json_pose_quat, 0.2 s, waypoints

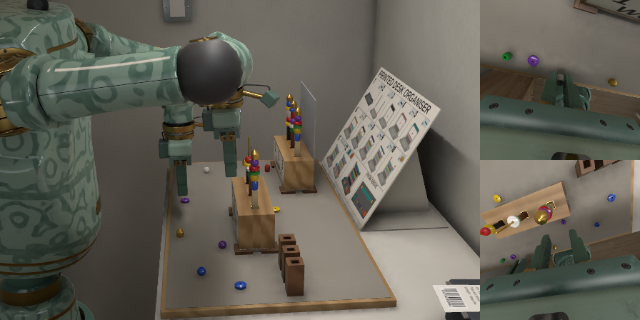R 416 -48 986, 6 0 -100, -9 -100 0, 32. L 318 130 872, 2 0 -100, 0 -100 0, 13. Camera 348 -1192 1412, 7 94 -34, 100 -8 -1
{"right": {"position": [0.416, -0.048, 0.986], "rotation": [0.001, 0.998, -0.047, 0.030], "gripper": 0.032}, "left": {"position": [0.318, 0.130, 0.872], "rotation": [0.002, 1.000, 0.000, 0.008], "gripper": 0.013}}

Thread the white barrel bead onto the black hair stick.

{"right": {"position": [0.401, -0.050, 0.935], "rotation": [0.001, 0.999, -0.044, 0.031]}, "left": {"position": [0.350, 0.121, 0.914], "rotation": [0.002, 1.000, 0.000, 0.007], "gripper": 0.000}}
